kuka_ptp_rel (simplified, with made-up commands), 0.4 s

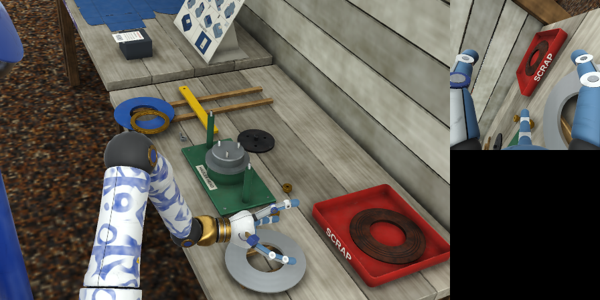R joints -68 53 -19 114 -108 65 -8, 556 268 131, 98 -19 -10, -10 2 -99, 142, tips 0 -82 146, 71 41 146, -71 41 147. Torso joints 496. Base. Camera 5 -497 1063, 35 72 -61, 92 -39 6

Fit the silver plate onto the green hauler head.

PTP_REL {A1 -8.71, A2 0.54, A3 5.19, A4 11.20, A5 1.36, A6 8.41, A7 10.04}
